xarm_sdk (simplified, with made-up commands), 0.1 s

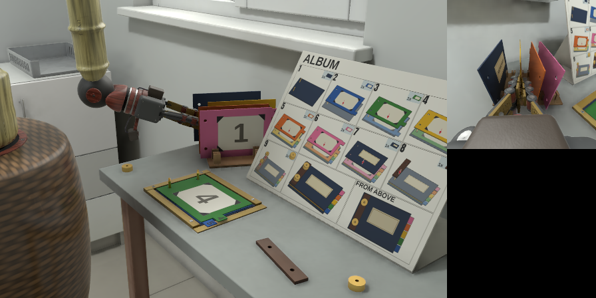R 585 93 71, 80 -49 -34, -51 -86 4, 1. Base. Camera -108 -814 452, 59 72 -37, 77 -63 0
arm.set_servo_cartesian([585.1, 92.5, 71.2, 173.1, -69.7, -24.0])
arm.set_gripper_position(9)
base.move(0.0, 0.0, 0.0)

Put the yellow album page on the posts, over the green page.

arm.set_servo_cartesian([585.3, 92.8, 76.9, 173.0, -69.6, -23.8])
arm.set_gripper_position(0)
